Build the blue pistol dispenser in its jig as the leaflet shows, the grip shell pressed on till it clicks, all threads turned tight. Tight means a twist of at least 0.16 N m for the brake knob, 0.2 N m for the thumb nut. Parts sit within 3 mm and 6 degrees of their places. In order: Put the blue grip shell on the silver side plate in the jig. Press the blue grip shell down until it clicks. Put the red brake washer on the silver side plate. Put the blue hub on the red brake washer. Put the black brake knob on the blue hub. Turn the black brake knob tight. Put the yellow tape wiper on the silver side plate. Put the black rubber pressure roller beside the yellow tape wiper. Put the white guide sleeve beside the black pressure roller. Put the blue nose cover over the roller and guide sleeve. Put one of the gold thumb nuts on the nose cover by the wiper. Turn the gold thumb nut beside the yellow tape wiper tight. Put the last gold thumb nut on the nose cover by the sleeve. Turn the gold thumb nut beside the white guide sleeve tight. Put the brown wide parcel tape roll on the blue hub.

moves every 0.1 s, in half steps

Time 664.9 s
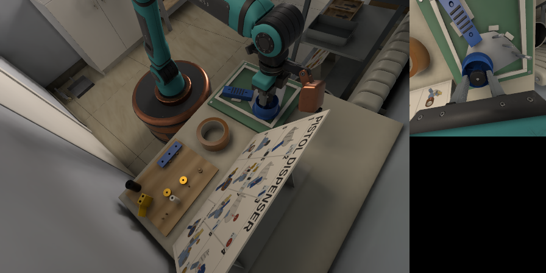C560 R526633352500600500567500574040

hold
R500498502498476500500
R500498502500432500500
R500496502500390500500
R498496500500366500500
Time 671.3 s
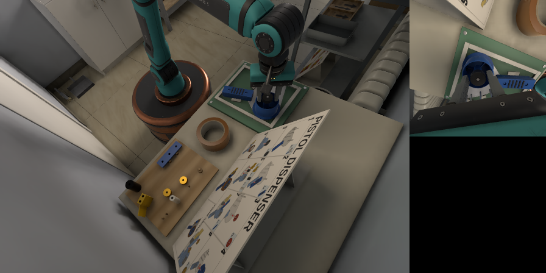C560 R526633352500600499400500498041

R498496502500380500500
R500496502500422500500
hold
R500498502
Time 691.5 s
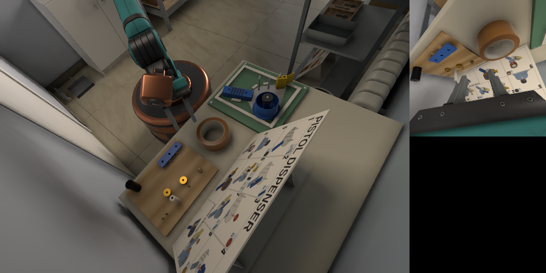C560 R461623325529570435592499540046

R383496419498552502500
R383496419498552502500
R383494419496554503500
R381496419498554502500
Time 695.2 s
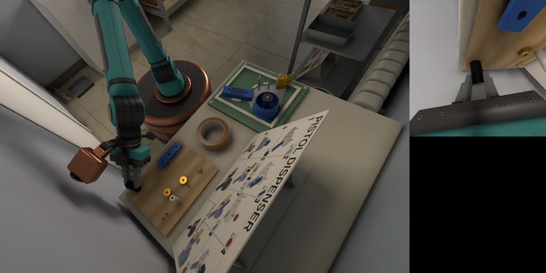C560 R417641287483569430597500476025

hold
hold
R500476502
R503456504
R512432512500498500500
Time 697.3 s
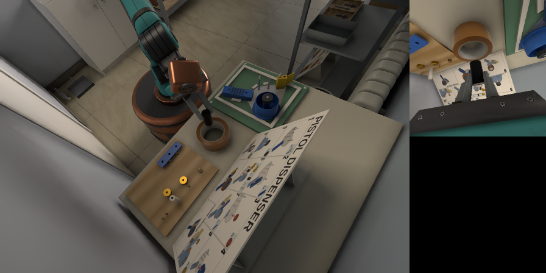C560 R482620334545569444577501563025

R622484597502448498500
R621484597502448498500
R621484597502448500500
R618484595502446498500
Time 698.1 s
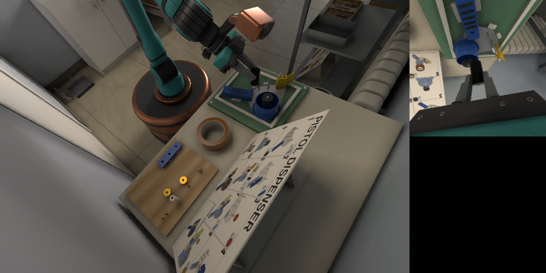C560 R520615365568570477531501595025

R585504571502462500500
R556520548502474500500
R532530528
R513528514
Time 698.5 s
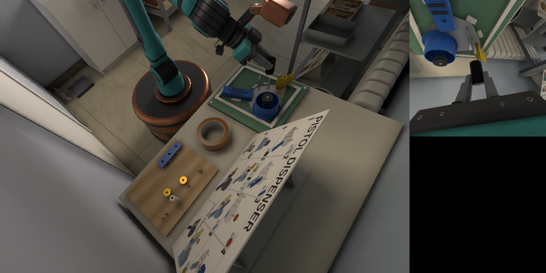C560 R531618374571570489514500599025

hold
hold
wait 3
R498498500
hold
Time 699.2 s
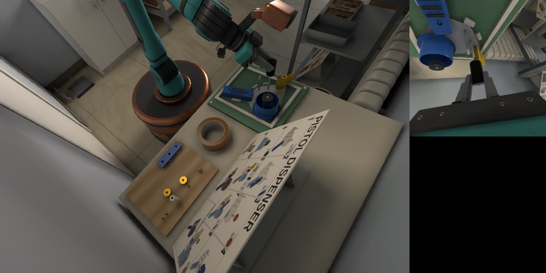C560 R531620375571570490514500599025

hold
R498500500
R498504500
R498508500
R498510500
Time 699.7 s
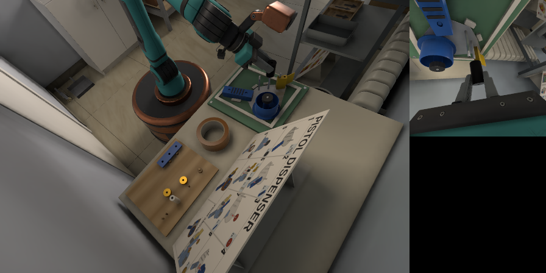C560 R531621374571570490514500599025

R498510500
R498508500
R498508500
R498508500
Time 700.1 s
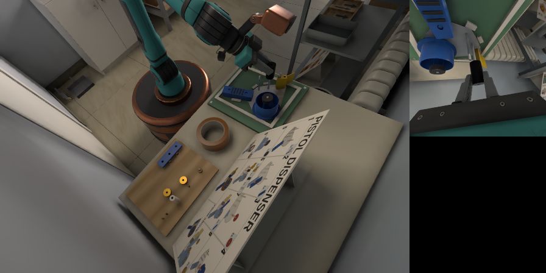C560 R531623374571570490514500599025

R498510500
R498510500
R498508502
R498506502
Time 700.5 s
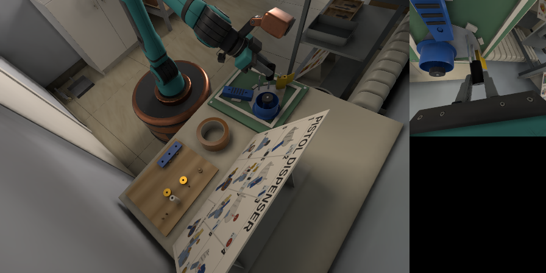C560 R531625374571569490514500599025

hold
hold
hold
R498510500
R498524500
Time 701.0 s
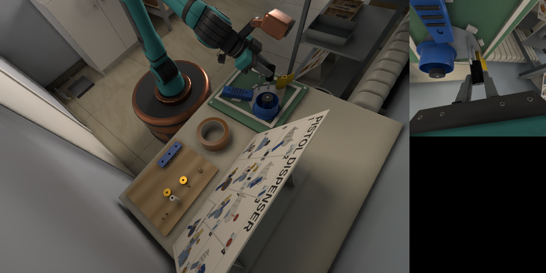C560 R531626374571570490514500599025

R498542500
R498550500
R498550500
R498546500
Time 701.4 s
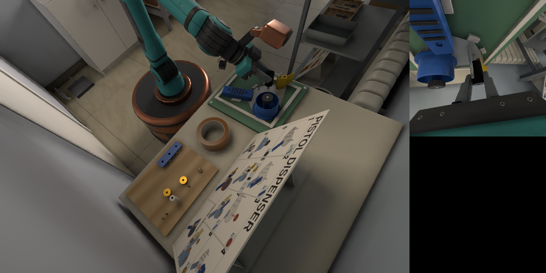C560 R531633374571569490514500599025

R498534500
R498524502
R498514502
hold
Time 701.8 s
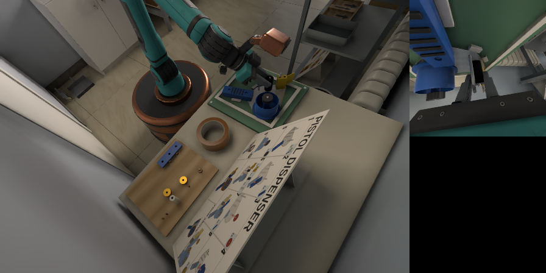C560 R531638374571570490514500599025

hold
hold
R498498500500500500514
hold
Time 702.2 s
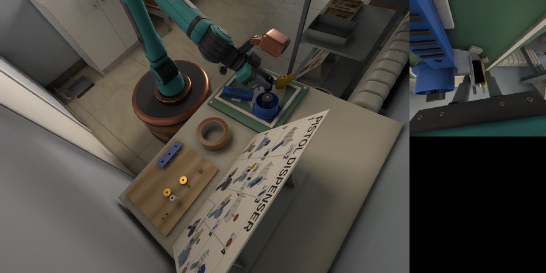C560 R531639374571569490514500599039

hold
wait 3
R498478502
R498458500
R493432495
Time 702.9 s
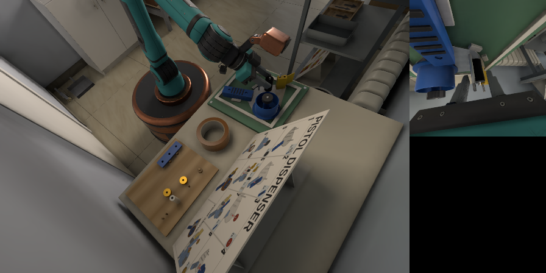C560 R531636374571569490514500599039

R483422485500502500500
R464432460500510500500
R441450438500516502500
R423472415503522504500
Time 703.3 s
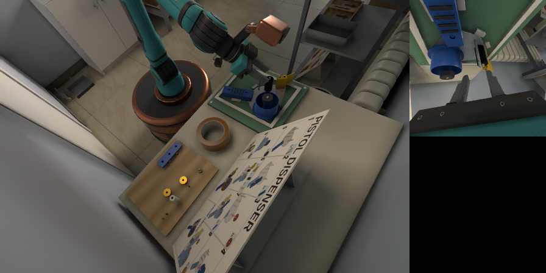C560 R527626369571570487518500598039

R412486403503526506495
R405494396503528507500
R402496393503528507500
R402496393503528507500
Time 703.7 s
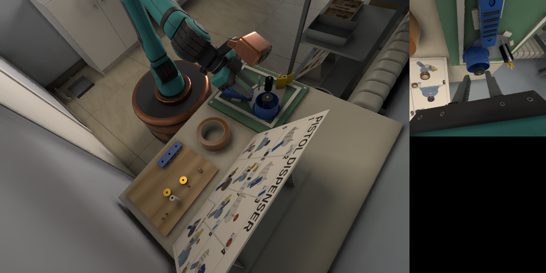C560 R512624352566572479532498595034

R402496393503528507500
R402496393503528507500
R400494393502528508500
R400496393502530508500
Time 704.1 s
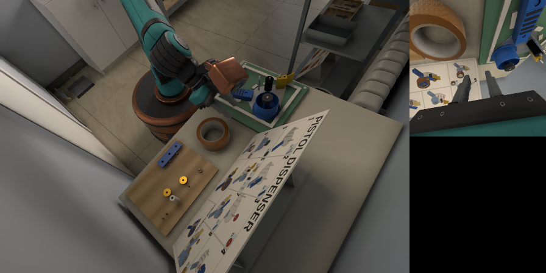C560 R497624335560575472546497589034

R402496393502530508500
R400498393503530507500
R400496393503528507500
R400496393503528507500
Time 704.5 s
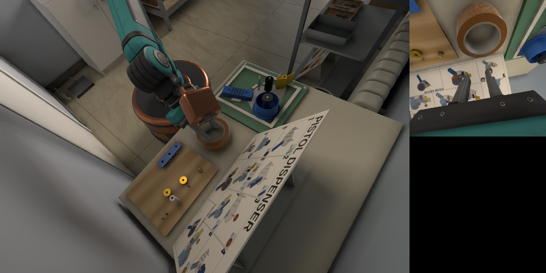C560 R481623317552578464559497580034

R402494395502528508500
R402496395502528508500
R400496395501528506500
R400496395503528506500
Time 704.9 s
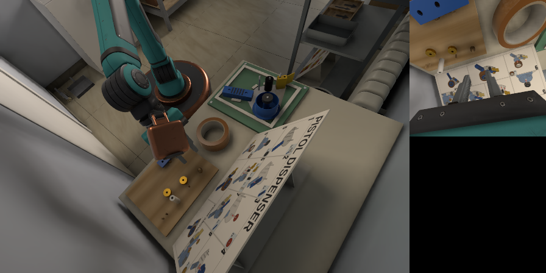C560 R466623300543580459571498571034

R403496399503528506500
R417506410503524506500
R435516427501520506500
R460530449
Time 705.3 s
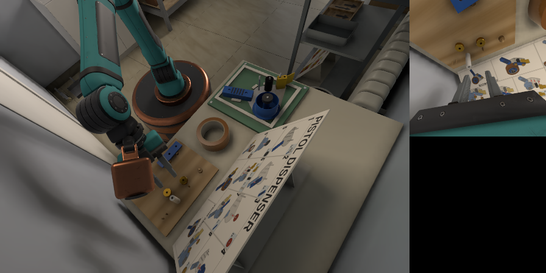C560 R452624284535582455580499560034

R480536469
R493528487
R499514496
hold
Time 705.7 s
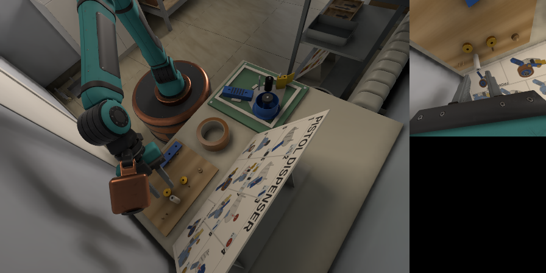C560 R449629280533583454581500558034

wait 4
R501496504
hold
hold
R506514497
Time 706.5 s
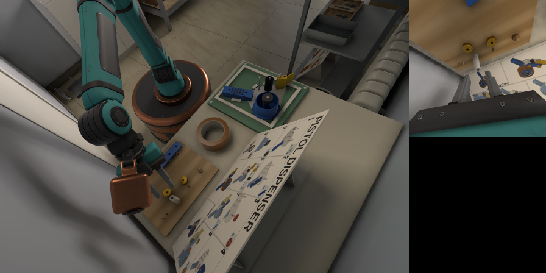C560 R449629280533583454581500558034

R511532492
R515552485
R515558483
R511548486
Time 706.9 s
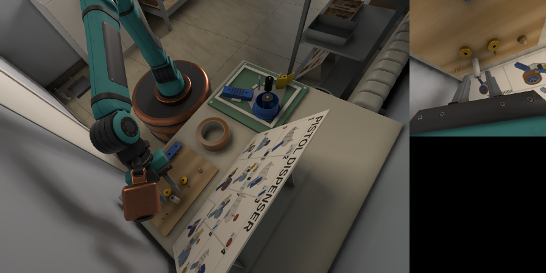C560 R452637277533583454581500558034

R507532493
R504514497
R502504500
hold
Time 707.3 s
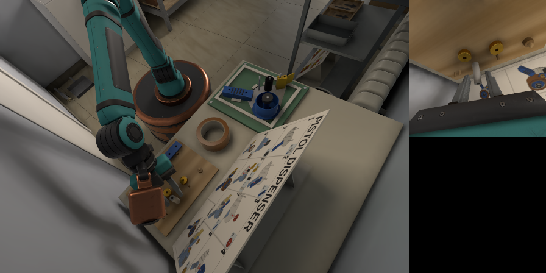C560 R452640276533583454581500558034

R500498502500500500466
hold
hold
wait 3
R500476502
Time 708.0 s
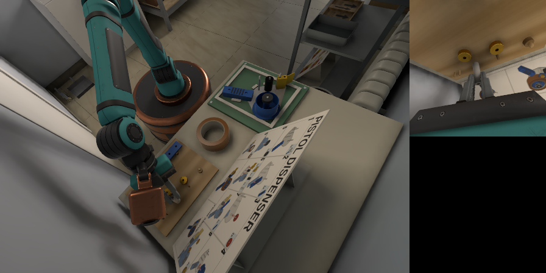C560 R453641276533583454581500558014

R501454504
R509428515
R521420533500498500500
R544430561500494500500
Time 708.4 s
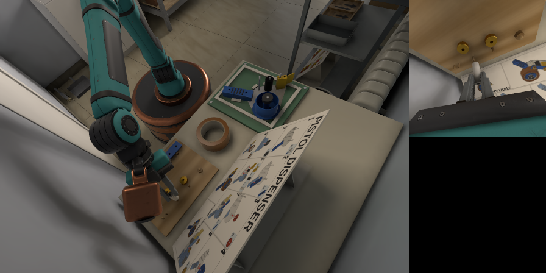C560 R454632278533583454581500558014

R564446588500490500500
R580464609500486500500
R586472618500484500500
R589476621500484500500
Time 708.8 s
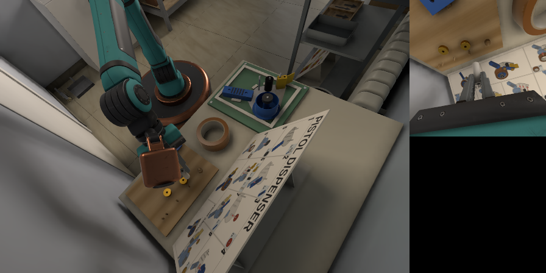C560 R465625293535583456578500563014

R589476623500484500500
R589476623500484500500
R589476623502484500500
R589476623502484498500
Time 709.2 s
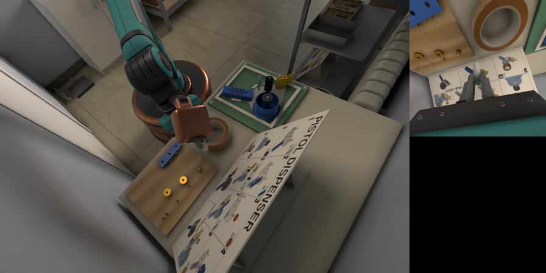C560 R479622312539583459572501570014

R589474623502484498500
R589476623500482498500
R589476623500482500500
R589476623500484500500
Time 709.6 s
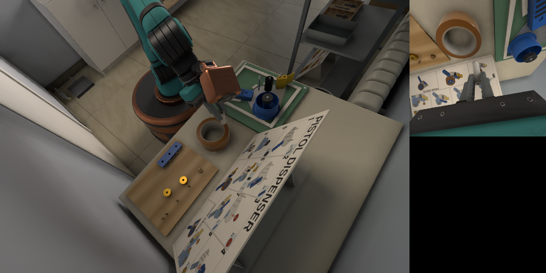C560 R493618332542583463565501576014

R591476623502484500500
R591476623502484498500
R589476623502484498500
R589478623502484498500
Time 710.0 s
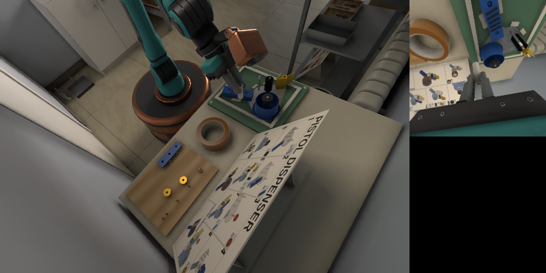C560 R507615352546583467558500581014

R587478622500484500500
R578486607500486500500
R564496589500488500500
R544514561502492498500
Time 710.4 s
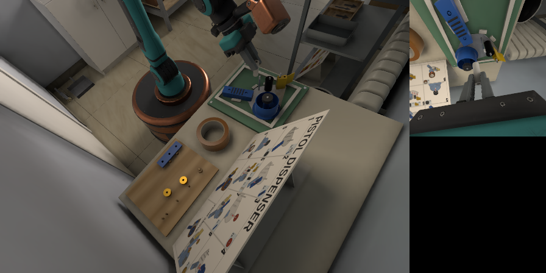C560 R520613370548583470552501585014

R525528536
R511528516
hold
hold
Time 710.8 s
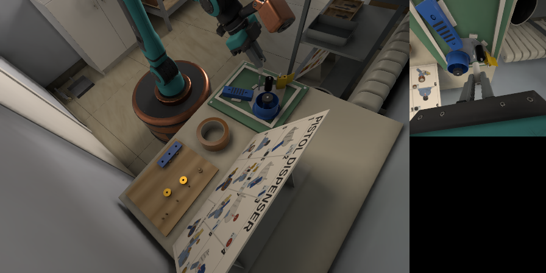C560 R524617374549582472550500587014

hold
R498498502
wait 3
R496498501
hold
hold
